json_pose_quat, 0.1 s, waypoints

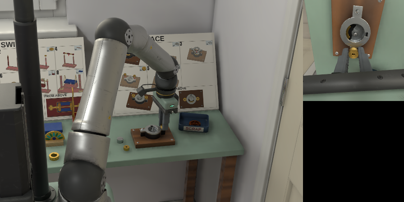R 365 453 57, 0 0 -100, -17 98 0, 19. Camera -41 -990 995, 21 85 -49, 98 -22 4
{"arm": {"position": [0.365, 0.453, 0.057], "rotation": [0.001, -0.087, 0.996, 0.000], "gripper": 0.019}}

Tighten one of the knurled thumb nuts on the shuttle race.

{"arm": {"position": [0.366, 0.453, 0.056], "rotation": [0.001, 0.262, 0.965, 0.000], "gripper": 0.000}}
